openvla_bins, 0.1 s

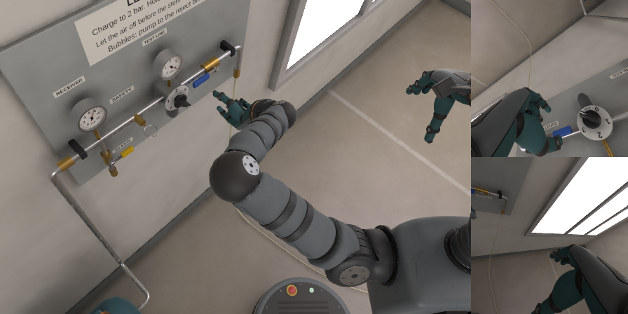R 372 -89 715, -9 49 87, -2 -87 49, 96, tips 15 -12 123, 21 106 124, 4 106 125, -13 107 122, -28 104 102. L -42 -141 925, -73 -57 38, -11 -46 -88, 30, tips 15 -15 124, 15 -78 125, 6 -43 74, -10 -40 67, -22 -39 59. Camera 1866, 9 -49 -87

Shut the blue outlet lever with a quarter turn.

128 128 128 128 128 128 255 128 128 128 128 128 128 128 128 128 128 128 128 128 128 128 125 126 132 124 117 134 82 128 128 128 128 128 128 128 128 128 128 128 128 128 128 128
